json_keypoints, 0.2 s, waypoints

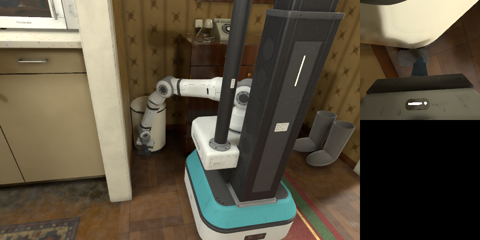R 478 440 67, 32 -5 -95, -29 -96 -4, 0. Camera -738 451 1010, 85 -17 -50, -17 -98 4
{"arm": {"points": [439.7, 446.7, 180.2, 481.1, 449.7, 67.1, 475.3, 430.6, 66.3]}}

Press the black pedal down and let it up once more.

{"arm": {"points": [439.6, 446.6, 168.2, 481.1, 450.0, 55.2, 475.0, 430.1, 54.3]}}
